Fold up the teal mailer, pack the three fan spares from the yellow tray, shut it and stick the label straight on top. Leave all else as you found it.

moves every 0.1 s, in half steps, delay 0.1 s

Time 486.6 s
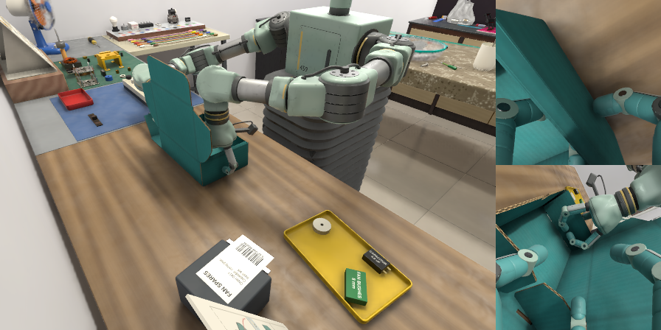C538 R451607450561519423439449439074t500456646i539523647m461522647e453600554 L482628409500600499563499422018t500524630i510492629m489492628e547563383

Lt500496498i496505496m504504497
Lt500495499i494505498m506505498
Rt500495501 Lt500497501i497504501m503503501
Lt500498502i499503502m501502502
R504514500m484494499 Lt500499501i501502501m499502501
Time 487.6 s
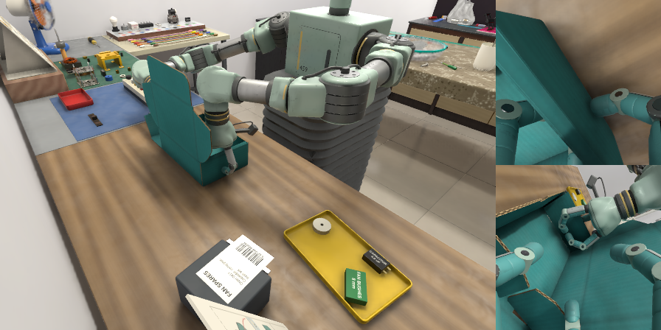C538 R451604450561523424442447438082t500451647i539523647m450517646e452598554 L483628409500600499563499423014t500522631i509492630m490492630e548563383

R559458513509480539500t500522495i476486492m535491493
R572468515512478541500t500531490i466481484m543483484 Lt500501501i502501501
R574470514512478541500t500492501i512507502m493508501 Lm498501501
R573472512512478541500i523513507
R574474508512476541500
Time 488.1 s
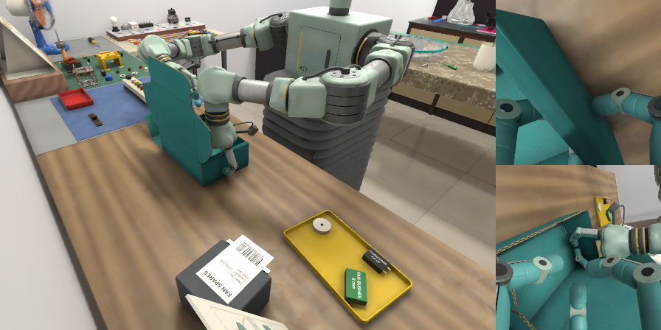C538 R463597453561546435469439427040t500467644i522513643m478513643e449587556 L483628409500600499563499423017t500523632i510492632m488492632e548563383

R575480501512476541500m490506502
R575486490513476540500
R571494479513476540500
R567500467513476540500
R563506458512476541500
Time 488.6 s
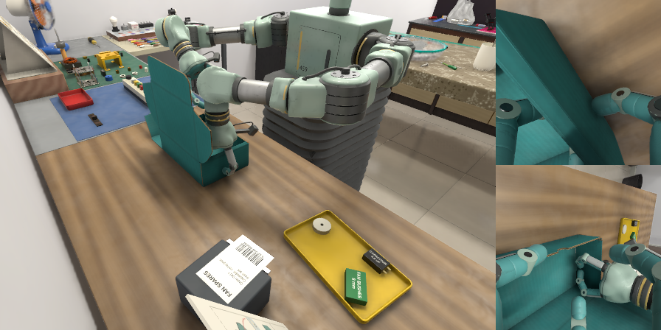C538 R478595452554569451501442419074t500455646i539522646m461523647e446576549 L483628409500600499563499422017t500523632i510492632m488492632e548563382

R562508454511478539500
R559510453512478541500
R559510453512478541500
R557512454512476541500
R556512452512476541500
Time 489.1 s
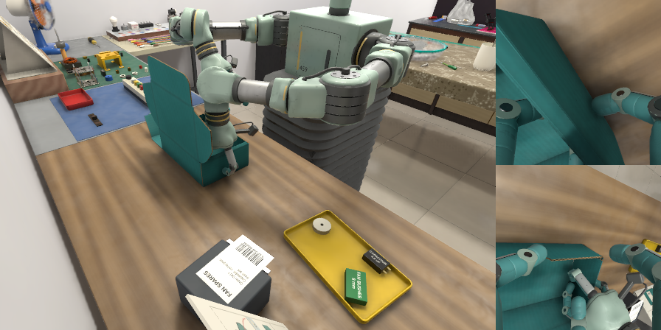C538 R490598442537587466532454417074t500455646i539522646m461523647e446565529 L483628409500600499563499423018t500523632i510492632m488492632e548563382

R555516453512478541500
R550522452512478541500
R545534455512478541500
R538540459510478537500
R528536468506484528500
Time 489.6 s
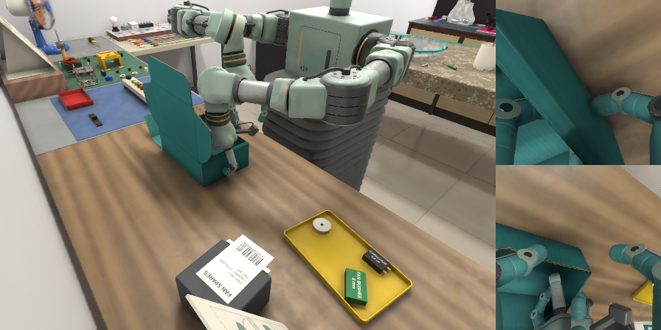C538 R500604432514597479557475421074t500455646i539522646m461523647e454553506 L483628409500600499563499423018t500523632i510492632m488492632e548563382

R520526479504492516500
R511514489
hold
hold
hold
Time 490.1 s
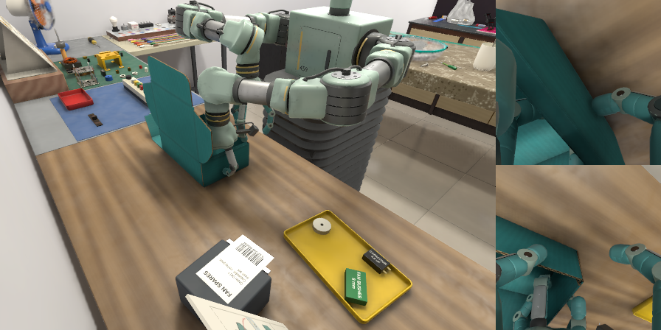C538 R503609428505598482563483424074t500455646i539522646m461523647e459551496 L483628409500600499563499423018t500523632i511492632m488492632e548563382

R501504504
R500510504
R500518504
R500520504
R501520504
R500524504
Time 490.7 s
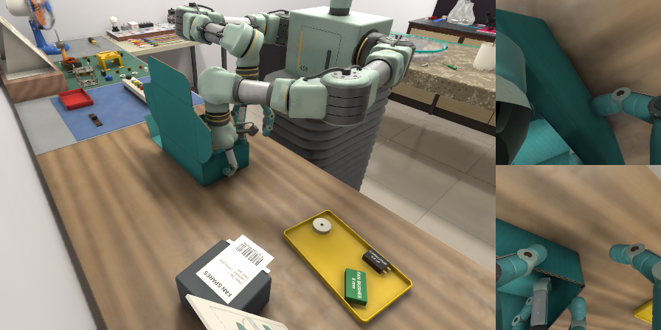C538 R503611429505598481563482424074t500455646i539522646m461523646e459552496 L483628409500600499563499423018t500523632i511492632m487492632e548563382

R500528504
R500532504m500499502
R500532506
R500532506 Lt500499500i500501499m501501499
Rm500498504 Lt500496498i496504496m505503496
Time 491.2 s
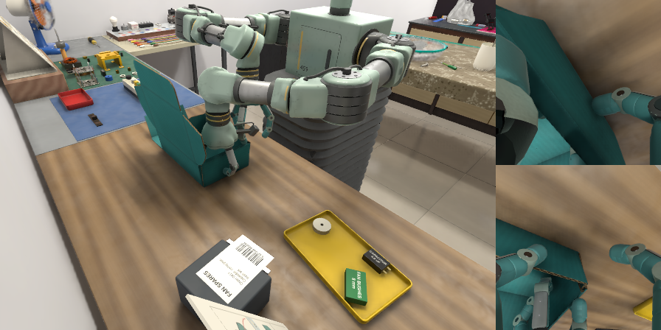C538 R503612429504597478563480425074t500455646i539522646m461524644e458554497 L483628409500600499563499423018t500523632i511493632m487492632e548563382

R501526504 L502500499t500493497i492506494m509505494
R501516504m499496505 L503502497t500492496i491506493m509505493
R501506504 L503504497t500491496i492505494m508505494
R503498503m499496505 L503504497t500492496i492504494
R503492501 L505506496t500491496i490505494m510505494
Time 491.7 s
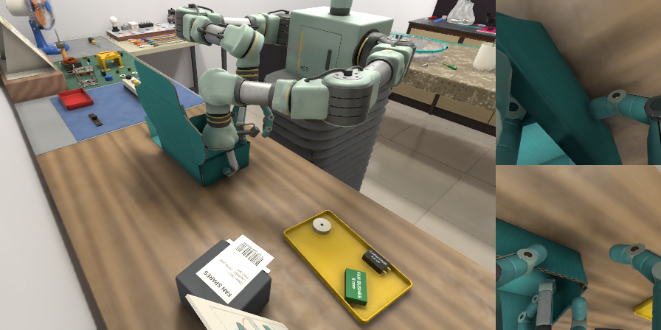C538 R503612429504598478563481425074t500455646i539522646m462523647e458553497 L484629408500600500563500423007t500519630i507497628m492496628e548563382

R503492501m498497502 L506506493
R502492499 L506508493t500491497
Lt500494498i493506496m507505496
Rm500500499 Lt500496499i495505498m505504498
Rm501502498 Lt500498500i497504499m503503499
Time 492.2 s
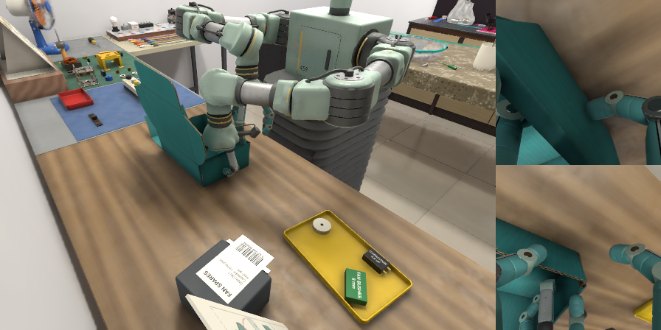C538 R503610429505598482563483424074t500455646i539522646m460520649e459552496 L484629408500600500563500422005t500517630i506495629m494495629e549563382

Rm501502498 Lt500499501i499503500m501502500
Lt500500501i500502501m500501501
R501500502m500501499 Lt500501501i501501501m498500501
R501506502 Li502501501m498500501
R501514504 Lt500502501i502501501m498500501
R501520504
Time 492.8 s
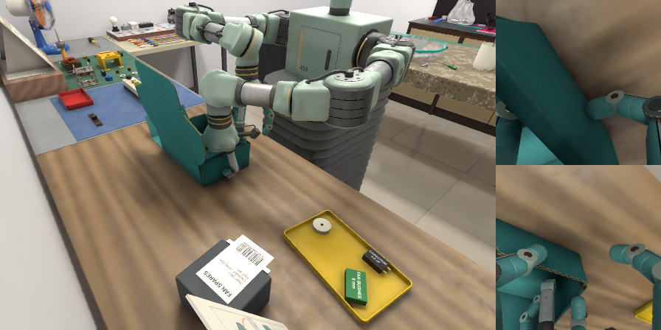C538 R503611429505598482563483424074t500455646i539522646m461522647e459552496 L484630407500600500563500422008t500518631i507495630m492494631e549564381

R501522504 Lt500501501i502501501
R501528504 Li502501502
R501532504 Lt500496501i507498503m494498502
R501534504m500499502 Li509497503m493497503
R503534503m500498503 Lt500499500i511496502m491496502
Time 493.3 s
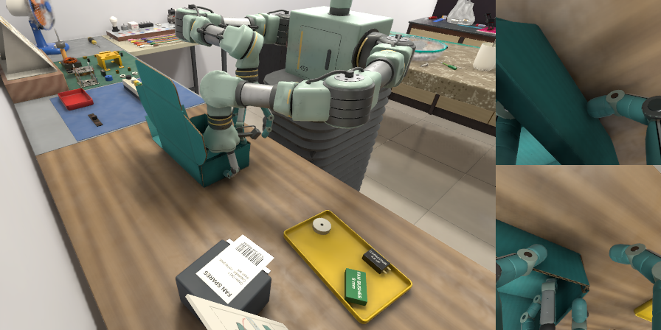C538 R503612429504598478563481425074t500455646i539522646m461524644e458554497 L484630407500600499563499423011t500517632i510494632m489493632e549564381

Rm499498504 Lt500501500i509496501m495498501
R503532503m499498505 Lt500504501i507497501m497498500
Rm499497505 Lt500507501i504497500m497498500
Rm499496505 Lt500506500i501499499
Rm499494505 Lt500503499i499500499
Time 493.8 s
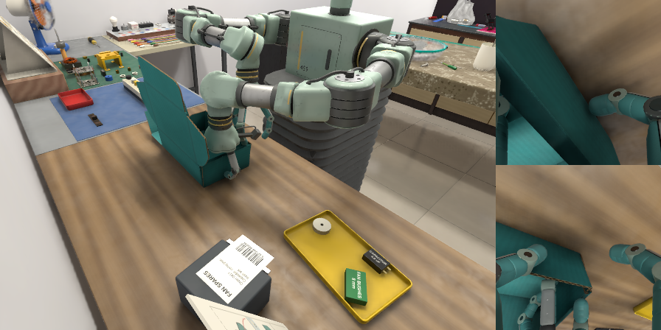C538 R503613429504597477563479425075t500455646i539522646m462527644e458555498 L485630407500600500563500423028t500522633i521489633m482490633e549564381

Rm499493505
R500528506514500497500m500492505 Lt500499500
R500524506m499487504
R498510507m500482503
R501482502m502490499
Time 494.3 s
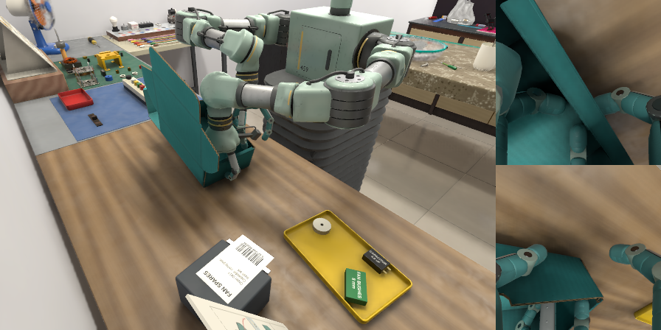C538 R503616429505598479563481425075t500455646i539522646m459524649e457556498 L484630407500600500563500423029t500523633i520489632m481489633e549564381

R503452503m501501497
R506444504
R503458503
Rm500502499
Rm500501500
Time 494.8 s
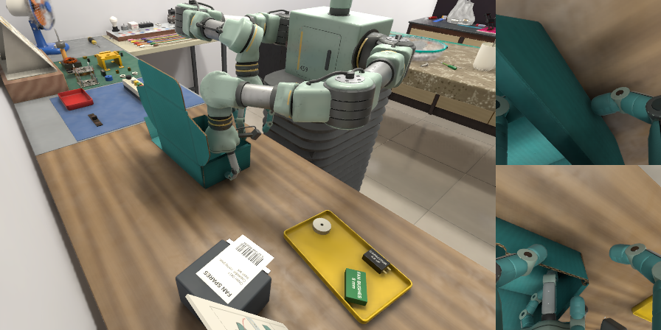C538 R503608430505598482563483424074t500455646i539522646m461521647e459551497 L485630407500600500563500423029t500523633i520489632m481489633e549564381

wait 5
L501498504
hold
hold
hold
R475490523 L500498504500498500500t500505500i504497500m495497499
R448482542 L498498507i503498500m496498499
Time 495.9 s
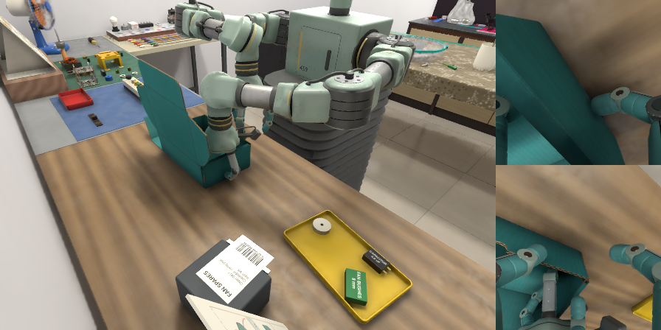C538 R503608429506598482563483424074t500455646i539522646m461522647e459550497 L484630407500600500563500423029t500523633i520489632m481489633e549564381

R420474564497500497500 L497496510t500510502i509495502m491495502
R410472572495498493500 L495492510t500503500i503498500m497498500
R403472577494498491500 L495486510t500505503i508495506m492495506
R403474575494498490500 L495482510t500503502i504498503m496498503
R401478571492500490500 L494480511t500507507i510494511m490494511
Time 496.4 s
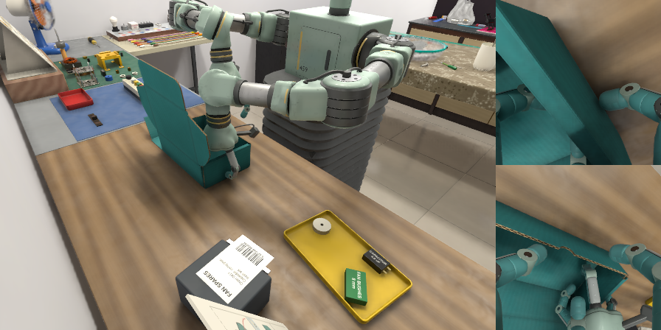C538 R485603443509597480563478425074t500455646i539522646m461522647e451550515 L483629409500600500564500423050t500532635i529483636m471483636e548564382

R397484566492500490500 L494484511t500511511i509495510m491495510
R396490562494500491500 L497496510i507496507
R392496559494500491500 L502510506
R391500556494500491500 L503520503t500501501
R390504554494498491500 L504522500
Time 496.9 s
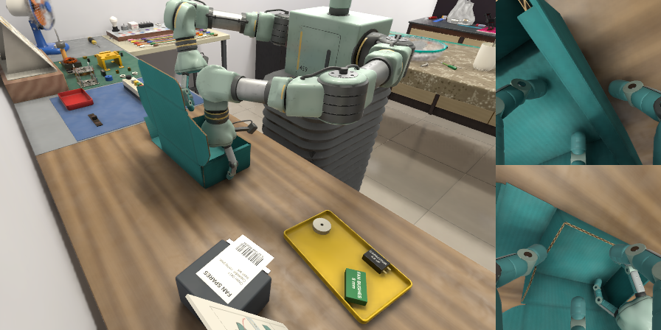C538 R462600457517595474561470427074t500455646i539522646m461522647e446553539 L482628411500600500564500423073t500544646i539477646m461478647e547563383

R389504552493498492500 L504520500t500501500
R390506554493498492500 L504526500
R392512558493500492500 Li500499501m500499500
R396518564494500491500 L504526499m500498501
R406528573494500491500 Li500498502
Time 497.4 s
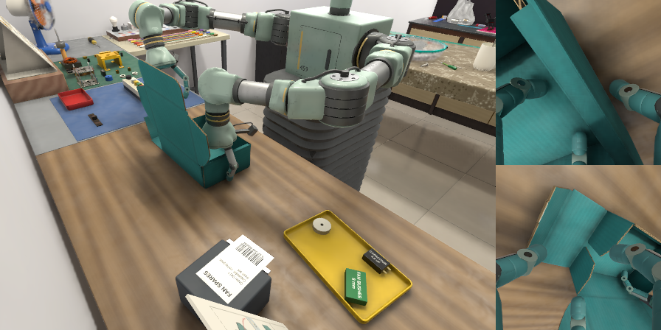C538 R438602469523592469559461429074t500455646i539522646m461522647e446556552 L482629411499600501564501423073t500545647i539479645m461479646e547565383

R419536579494498491500
R434536573 Li500497503m499497502
R449528561
R469516536500500500500 Lm499496502
Li499496503
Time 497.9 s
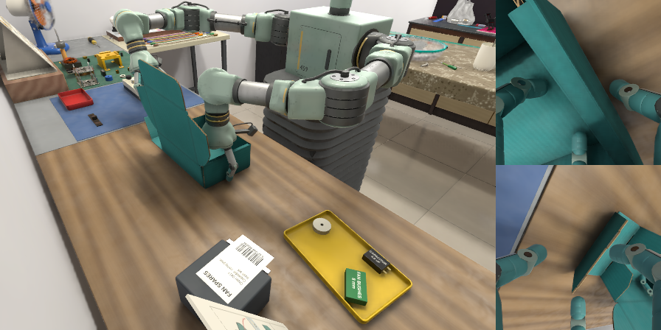C538 R423609484528590466558456431074t500455646i539522646m461522647e447560560 L482629411499600501564502423072t500545647i539479646m461479646e547565383

Lm499495502
hold
Li500496502
Li500496502
Li500495502m498495502
R501498497
R500498496 Li499495502m498494502
R500498496
hold
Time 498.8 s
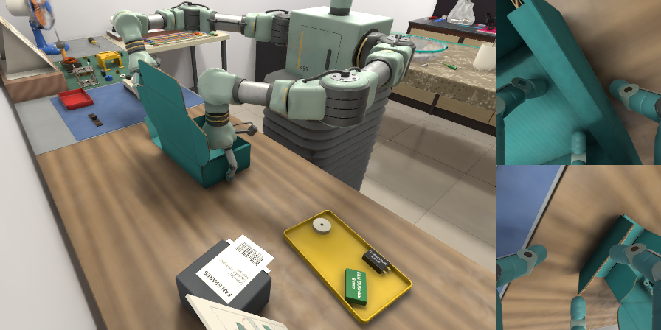C538 R422609485528590466558456431074t500455646i539522646m461522647e447561561 L482629411499600501564502423073t500545647i539478646m462479647e547565383

Li499494502
hold
Lm497493501
R502514499
R503540501
R504562500
R507572495
